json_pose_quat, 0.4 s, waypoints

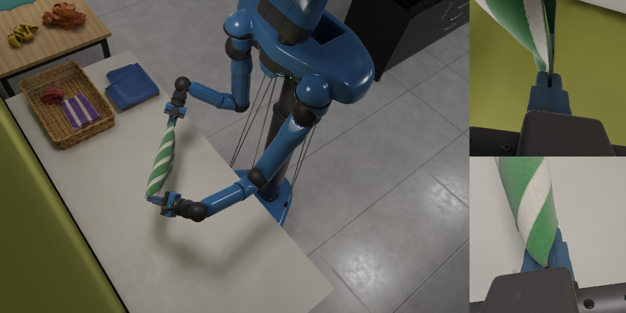R 415 -264 1043, 56 32 -76, 65 -74 17, 7. L 690 37 1108, 45 -84 -32, 65 55 -53, 3. Base. Camera 964 761 2554, -39 -40 -83, -79 61 8
{"right": {"position": [0.415, -0.264, 1.043], "rotation": [0.041, -0.867, -0.359, -0.342], "gripper": 0.007}, "left": {"position": [0.690, 0.037, 1.108], "rotation": [0.391, 0.197, 0.789, -0.432], "gripper": 0.003}, "base": [0.000, 0.000, 0.000]}

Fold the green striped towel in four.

{"right": {"position": [0.419, -0.263, 1.020], "rotation": [0.040, -0.873, -0.361, -0.326], "gripper": 0.006}, "left": {"position": [0.692, 0.035, 1.047], "rotation": [0.379, 0.244, 0.783, -0.428], "gripper": 0.000}}
